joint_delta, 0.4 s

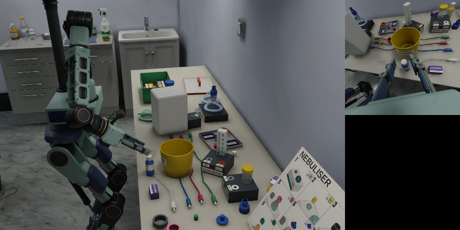R joints 70 42 -14 101 61 73 36, 311 -409 134, 70 31 -64, 41 -91 0, 47. Torso joints 347. Base. Camera 362 -1514 793, 6 90 -43, 100 -7 -2

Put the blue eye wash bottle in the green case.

R496537515500524474474500
